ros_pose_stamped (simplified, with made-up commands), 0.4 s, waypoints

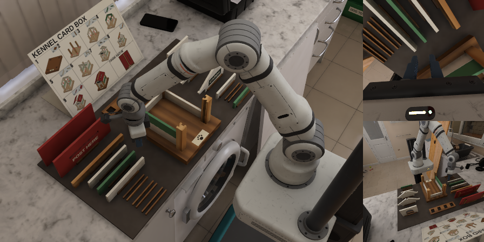R 529 200 128, 0 0 -100, 76 -65 0, 24. Base. Camera 25 716 1213, 32 -49 -81, -84 -54 0
pose: {position: {x: 0.5291, y: 0.1999, z: 0.1278}, orientation: {x: 0.909, y: 0.417, z: -0.001, w: 0.001}}
gripper: {position: 0.0240}
base: {forward: 0.0000, left: 0.0000, turn_left: 0.000}

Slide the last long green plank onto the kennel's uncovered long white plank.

pose: {position: {x: 0.5480, y: 0.2604, z: 0.0905}, orientation: {x: 0.768, y: 0.640, z: -0.001, w: -0.001}}
base: {forward: 0.0000, left: 0.0000, turn_left: 0.001}
